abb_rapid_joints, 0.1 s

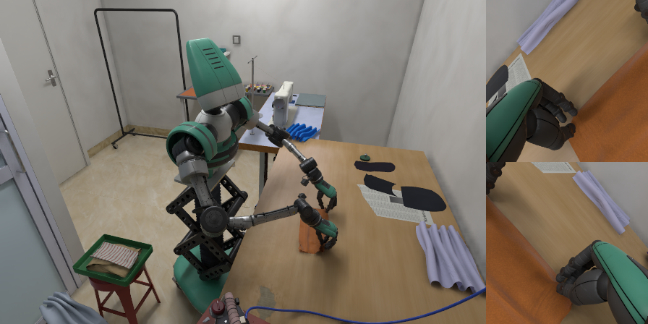R joints 47 38 -51 90 44 -57 17, 579 -139 834, 1 1 -100, 91 41 1, 0, tips 16 39 125, 24 52 126, 4 54 126, -12 47 122, -27 49 109. L joints 52 32 -63 97 26 -70 53, 548 72 839, 0 0 -100, -99 11 0, 8, tips 12 -36 123, 25 -59 128, 1 -60 127, -13 -58 122, -29 -60 111. Torso joints 274. Base. Camera 613 -1075 1731, -33 80 -51, 93 38 -1
T_ROB_R: MoveAbsJ [46.9,37.6,-50.7,90.1,43.7,-57.2,16.6], vmax, fine, tool0;
T_ROB_R: g_MoveTo 0.0;
T_ROB_R: Set_thumb [15.9,38.5,125.1];
T_ROB_R: Set_index [23.8,51.9,126.0];
T_ROB_R: Set_middle [3.7,54.1,126.3];
T_ROB_R: Set_ring [-12.3,47.0,121.9];
T_ROB_R: Set_little [-27.3,48.9,108.8];
T_ROB_L: MoveAbsJ [52.3,32.1,-63.3,97.0,26.1,-70.2,52.9], vmax, fine, tool0;
T_ROB_L: g_MoveTo 8.3;
T_ROB_L: Set_thumb [12.2,-36.1,123.0];
T_ROB_L: Set_index [25.1,-59.4,127.6];
T_ROB_L: Set_middle [1.1,-59.6,127.4];
T_ROB_L: Set_ring [-12.9,-57.8,122.1];
T_ROB_L: Set_little [-29.3,-60.3,110.6];
Set_torso [274.3];
Set_base [0.0,0.0,0.0];

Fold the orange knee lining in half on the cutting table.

T_ROB_R: MoveAbsJ [46.4,37.4,-50.9,89.5,43.3,-56.4,16.4], vmax, fine, tool0;
T_ROB_R: Set_thumb [17.9,63.5,114.4];
T_ROB_R: Set_index [20.1,37.8,120.1];
T_ROB_R: Set_middle [4.3,46.1,122.4];
T_ROB_R: Set_ring [-12.3,47.7,121.8];
T_ROB_R: Set_little [-27.1,49.7,109.2];
T_ROB_L: MoveAbsJ [52.2,32.0,-63.3,96.9,26.0,-70.1,52.9], vmax, fine, tool0;
T_ROB_L: g_MoveTo 46.9;
T_ROB_L: Set_thumb [12.4,-15.0,123.0];
T_ROB_L: Set_index [24.5,-78.6,127.5];
T_ROB_L: Set_middle [0.6,-75.2,127.2];
T_ROB_L: Set_ring [-12.8,-74.2,122.4];
T_ROB_L: Set_little [-28.5,-76.6,110.2];
